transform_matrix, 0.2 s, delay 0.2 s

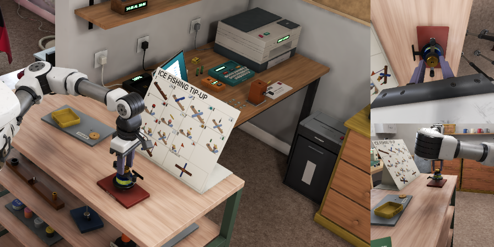R 604 -187 891, 0 0 -100, -98 -20 0, 36. Camera -377 -1116 1959, 67 50 -55, 65 -75 13
matrix: 0.197 -0.980 0.003 0.604 -0.980 -0.197 0.004 -0.187 -0.003 -0.004 -1.000 0.891; gripper: 0.036

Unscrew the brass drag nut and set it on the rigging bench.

matrix: -0.667 -0.745 -0.005 0.604 -0.745 0.667 0.003 -0.187 0.001 0.006 -1.000 0.890
